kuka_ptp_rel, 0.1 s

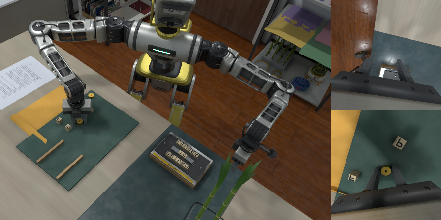R joints 88 68 -103 121 -99 77 -147, 359 -276 22, 0 0 -100, -35 93 0, 35. L joints 74 73 -67 99 -93 99 91, 420 399 120, 0 0 -100, 91 -41 0, 60. Torso joints 302. Base. Camera 1051 139 1075, -64 -5 -77, -23 97 13

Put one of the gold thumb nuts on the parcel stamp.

R: PTP_REL {A1 -0.03, A2 -0.04, A3 -0.01, A4 -0.05, A5 -0.03, A6 -0.02, A7 -0.01}
R: GRIP(20.3)
